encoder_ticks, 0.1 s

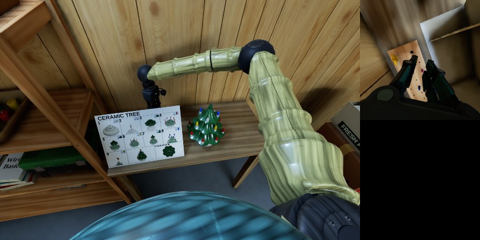R joints 93 29 68 87 95 74 12, 806 -103 168, -6 -5 -100, -69 72 0, 24. Torso joints 743. Base. Head -19 49. Camera 124 -26 848, 62 -21 -76, -32 -95 0
3106,2380,2823,3036,3132,2895,2188,24,743,0,0,2048,1834,2609

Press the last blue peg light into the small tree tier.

3093,2353,2823,3006,3136,2880,2282,24,743,0,0,2048,1836,2609
